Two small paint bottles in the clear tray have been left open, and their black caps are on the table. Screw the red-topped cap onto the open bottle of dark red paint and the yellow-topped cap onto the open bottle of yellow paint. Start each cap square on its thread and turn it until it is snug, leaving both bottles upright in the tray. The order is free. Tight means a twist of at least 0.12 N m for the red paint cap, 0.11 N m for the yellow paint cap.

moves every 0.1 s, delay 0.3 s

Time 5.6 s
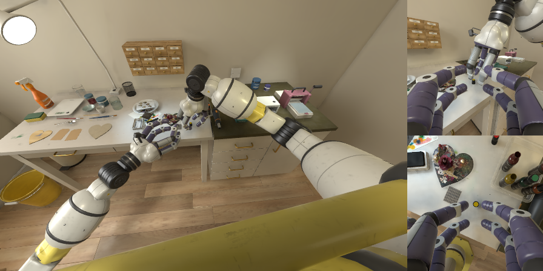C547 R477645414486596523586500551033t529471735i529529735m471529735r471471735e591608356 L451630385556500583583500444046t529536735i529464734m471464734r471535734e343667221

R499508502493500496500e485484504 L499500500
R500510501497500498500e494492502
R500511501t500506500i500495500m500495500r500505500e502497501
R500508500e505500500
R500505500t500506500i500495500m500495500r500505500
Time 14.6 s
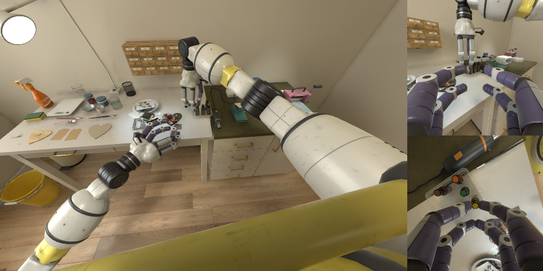C547 R477633450501600500462500407013t530482734i529520733m471510733r471491733e550569359 L451630385556500583583500444046t529536735i529464734m471464734r471535734e343666221

R503478481499452500500
R505481481498452500500t500519491i501474489e522485505
R507483483498452499500e524475505
R509483484498451500500e526471504 Le501500500
R510488485497452500500e524480502
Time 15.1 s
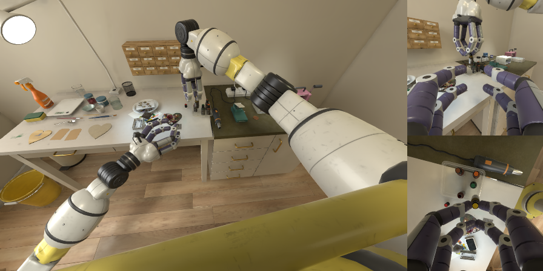C547 R477615442500600502543502410013t530482734i529520733m471510733r471491733e559565362 L451630384556500583583500444046t529536735i529464734m471464734r471535734e342666221

R513488487497451500500e524480501 L502500502
R512490489497452501500e521483501 L508499510
R512491492498451501500e519486501 L514498520
R512493495498452501500e517484500 L519497528
R511495497498453500500e515487498 L522497531
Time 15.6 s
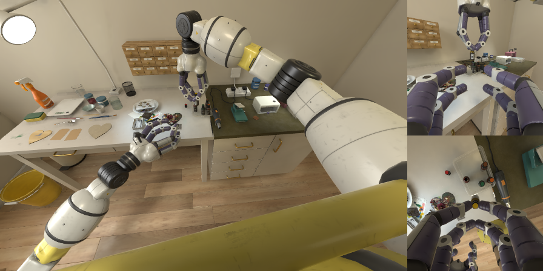C547 R482608433501600502598500480013t530482733i529520733m471510733r471491733e574553364 L451630385556500583583500444046t529536735i529464734m471464734r471535734e343666221

R510494499499454500500 L522496532
R509497501499454500500 L523496533
R507497504499455501500 L522496532
R505497504499455501500 L522496532
R503498505500456500500 L521497531
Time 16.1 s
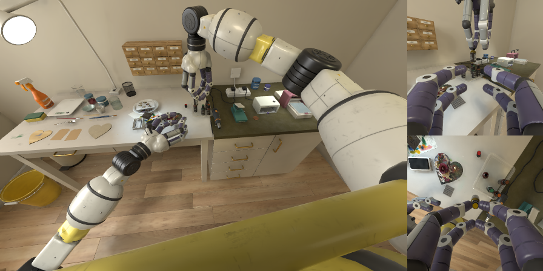C547 R487605430500600501580499560013t530482733i529520733m471510733r471491733e582547364 L460629398557500582582500443046t529536735i529464734m471464734r471536734e353668237

R501500507501457500500 L521497530t500498500i500501500m500501500r500499500
R499500508501457500500 L522496530t500497499i500503499m500503499r500497499
R498501508501460500500 L521496530t500492498i500511497m500511497r500489497
R497501507501466500500 L519497527t500497499i500504499m500504499r500496499
R496501505501474500500 L515498522t500493498i500509498m500509498r500491498
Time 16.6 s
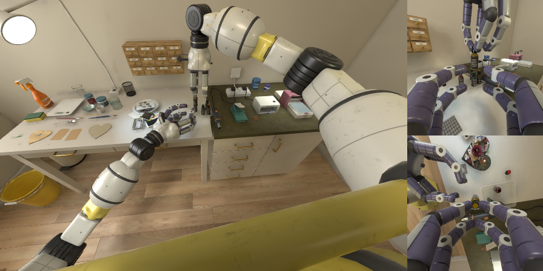C547 R490604432499600499498501600013t530482733i529520733m471510733r471491733e583546364 L473627417557500582582500443045t529535735i529465734m471465734r471535734e365666254

R497500503501485500500 L509499513t500503501i500496502m500496502r500504502
L503499505r500505502
Li500494502m500494502
R501500500501501500500
R501500500501500500500
